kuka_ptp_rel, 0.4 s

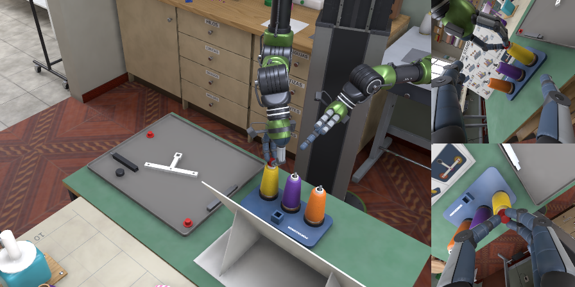R joints -11 1 114 14 -82 156, 492 -120 980, -6 -5 -100, -80 -59 8, 6, tips 0 -11 144, 12 12 146, -12 12 146. L joints -47 -30 125 3 -56 37, 376 -33 998, 87 -41 -28, -42 -30 -86, 126, tips 0 75 145, 12 -74 147, -12 -74 147. Torso joints 731. Base. Camera 1405 45 1787, -73 -27 -63, -35 94 0

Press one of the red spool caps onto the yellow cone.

R: PTP_REL {A1 0.05, A2 0.23, A3 0.11, A4 0.55, A5 -0.71, A6 -0.80}
R: GRIP(7.8)
R: SET_thumb({thumb_x 0.0, thumb_y -12.9, thumb_z 4.7})
R: SET_index({index_x 0.0, index_y 10.3, index_z 3.4})
R: SET_middle({middle_x 0.0, middle_y 11.0, middle_z 3.5})
L: PTP_REL {A1 0.00, A2 -0.03, A3 -0.01, A4 0.00, A5 0.05, A6 -0.01}
